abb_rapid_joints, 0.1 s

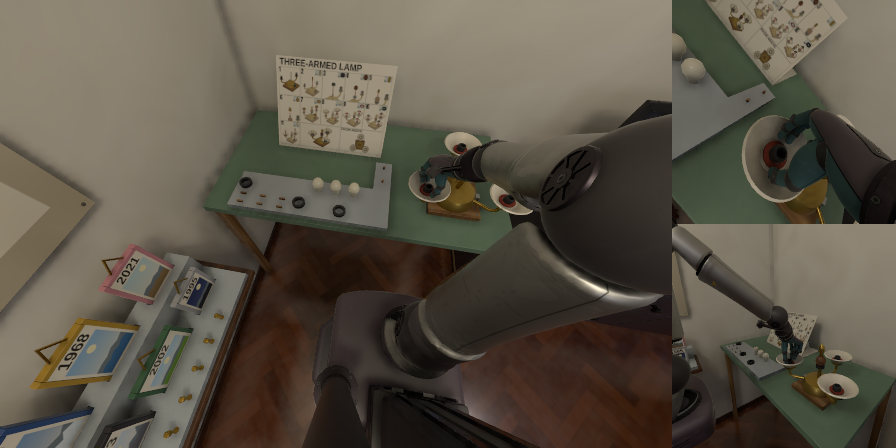R joints 13 8 -5 119 46 29 -72, 477 -51 903, 1 -2 -100, 95 31 0, 45, tips 15 16 124, 24 76 125, 6 76 125, -10 41 57, -22 41 51. Torso joints 558. Base. Camera 7 163 1427, 49 7 -87, 14 -99 0
MoveAbsJ [13.1,7.7,-4.6,119.2,46.1,28.9,-72.1], vmax, fine, tool0;
g_MoveTo 44.6;
Set_thumb [15.2,16.4,124.1];
Set_index [24.2,76.0,125.3];
Set_middle [6.2,76.0,125.0];
Set_ring [-9.8,41.4,56.5];
Set_little [-21.7,41.3,51.1];
Set_torso [558.1];
Set_base [0.0,0.0,0.0];

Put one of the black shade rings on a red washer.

g_MoveTo 45.7;
Set_thumb [15.3,16.1,124.1];
Set_index [24.2,76.1,125.3];
Set_middle [6.2,76.5,124.9];
Set_ring [-9.8,40.7,62.2];
Set_little [-20.7,38.2,55.1];
Set_base [-0.1,-0.1,0.0];
